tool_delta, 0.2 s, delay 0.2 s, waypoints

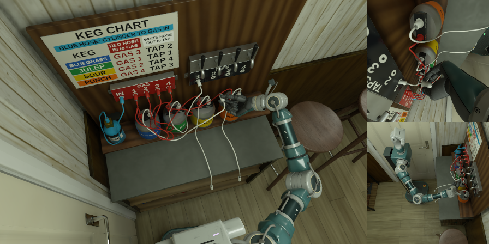R 169 929 546, -95 -4 31, -5 100 -4, 9, tips 14 34 124, 24 58 125, 6 57 125, -10 43 56, -22 42 51. Base. Camera 2057, 0 91 42, 100 0 0

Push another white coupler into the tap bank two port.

R555505536500501500491t503518494i498490496m500492496r500499499l501499501 B501500501
